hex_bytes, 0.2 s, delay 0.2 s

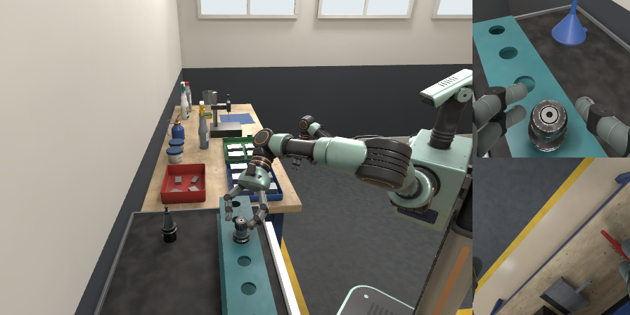R 375 752 1464, 0 100 0, -64 0 -77, 126, tips 0 -75 146, 12 74 147, -12 74 147. L 11 477 603, -35 59 -73, -91 -2 42, 46, tips 0 32 146, 12 -30 147, -12 -32 147. Camera 1594, 0 44 90, 100 0 0

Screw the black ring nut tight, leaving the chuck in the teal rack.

7FE8027FF8008008000008008008008008008008008008008007FF7FFA107EF684A36800800800800800800800800800
